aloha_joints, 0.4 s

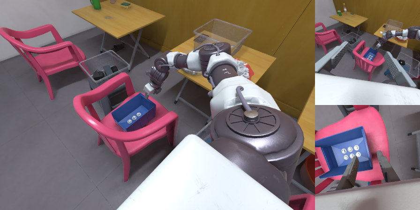R joints 65 58 -91 70 -45 -7 99, 572 -461 439, 34 2 -94, 0 -100 -2, 50. L joints 85 52 -36 135 -65 3 -68, 462 61 952, 46 -81 -36, -89 -43 -15, 104. Torso joints 411. Camera 107 -55 1116, 44 -45 -78, -71 -70 0
[1.489, 0.904, -0.630, 2.349, -1.135, 0.057, -1.195, 1.00, 1.140, 1.007, -1.583, 1.220, -0.786, -0.126, 1.732, 0.48, 0.411]

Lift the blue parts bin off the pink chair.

[1.488, 0.904, -0.630, 2.349, -1.135, 0.057, -1.196, 1.00, 1.086, 0.919, -1.591, 1.057, -0.721, -0.076, 1.678, 0.48, 0.411]
